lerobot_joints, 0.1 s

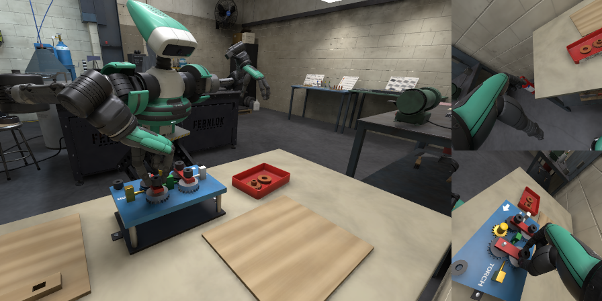R joints 132 85 -119 89 126 -79 -65, 457 -417 137, 0 -1 -100, 39 92 -1, 8, tips 16 30 124, 15 62 126, 7 45 63, -10 43 56, -22 42 51. L joints 91 78 -45 139 85 -97 57, 379 228 252, 1 0 -100, -100 0 -1, 96, tips 15 12 123, 21 -106 124, 4 -106 125, -13 -107 122, -28 -104 102. Torso joints 228. Base. Camera 821 -708 383, -49 79 -36, 84 54 3
{"right_j1.pos": 132.0, "right_j2.pos": 84.7, "right_j3.pos": -118.7, "right_j4.pos": 88.9, "right_j5.pos": 125.9, "right_j6.pos": -78.9, "right_j7.pos": -65.4, "right_grip.pos": 9, "right_thumb_x.pos": 15.8, "right_thumb_y.pos": 30.2, "right_thumb_z.pos": 124.3, "right_index_x.pos": 15.2, "right_index_y.pos": 62.5, "right_index_z.pos": 125.8, "right_middle_x.pos": 6.9, "right_middle_y.pos": 44.7, "right_middle_z.pos": 63.0, "right_ring_x.pos": -9.9, "right_ring_y.pos": 43.1, "right_ring_z.pos": 55.5, "right_little_x.pos": -21.9, "right_little_y.pos": 41.9, "right_little_z.pos": 50.8, "left_j1.pos": 90.9, "left_j2.pos": 77.6, "left_j3.pos": -45.1, "left_j4.pos": 138.8, "left_j5.pos": 84.9, "left_j6.pos": -97.1, "left_j7.pos": 57.3, "left_grip.pos": 100, "left_thumb_x.pos": 15.0, "left_thumb_y.pos": 12.0, "left_thumb_z.pos": 123.1, "left_index_x.pos": 21.1, "left_index_y.pos": -105.7, "left_index_z.pos": 124.2, "left_middle_x.pos": 4.0, "left_middle_y.pos": -106.2, "left_middle_z.pos": 125.3, "left_ring_x.pos": -12.6, "left_ring_y.pos": -106.9, "left_ring_z.pos": 121.5, "left_little_x.pos": -28.2, "left_little_y.pos": -104.4, "left_little_z.pos": 102.2, "t1.pos": 227.8, "forward.pos": 0.0, "left.pos": 0.0, "turn_left.pos": 0.0}

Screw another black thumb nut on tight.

{"right_j1.pos": 132.5, "right_j2.pos": 94.1, "right_j3.pos": -114.9, "right_j4.pos": 102.4, "right_j5.pos": 109.3, "right_j6.pos": -68.1, "right_j7.pos": -33.4, "right_grip.pos": 0, "right_thumb_x.pos": 19.3, "right_thumb_y.pos": 50.0, "right_thumb_z.pos": 118.0, "right_index_x.pos": 19.6, "right_index_y.pos": 40.4, "right_index_z.pos": 117.7, "right_middle_x.pos": 6.8, "right_middle_y.pos": 44.4, "right_middle_z.pos": 63.3, "right_ring_x.pos": -9.9, "right_ring_y.pos": 42.7, "right_ring_z.pos": 55.7, "right_little_x.pos": -21.5, "right_little_y.pos": 41.9, "right_little_z.pos": 50.8, "left_j1.pos": 90.9, "left_j2.pos": 77.5, "left_j3.pos": -45.1, "left_j4.pos": 138.8, "left_j5.pos": 84.8, "left_j6.pos": -97.1, "left_j7.pos": 57.4, "left_grip.pos": 100, "left_thumb_x.pos": 15.0, "left_thumb_y.pos": 12.0, "left_thumb_z.pos": 123.1, "left_index_x.pos": 21.1, "left_index_y.pos": -105.7, "left_index_z.pos": 124.2, "left_middle_x.pos": 4.0, "left_middle_y.pos": -106.2, "left_middle_z.pos": 125.3, "left_ring_x.pos": -12.6, "left_ring_y.pos": -106.9, "left_ring_z.pos": 121.5, "left_little_x.pos": -28.2, "left_little_y.pos": -104.4, "left_little_z.pos": 102.2, "t1.pos": 227.7, "forward.pos": -0.1, "left.pos": 0.0, "turn_left.pos": 0.0}
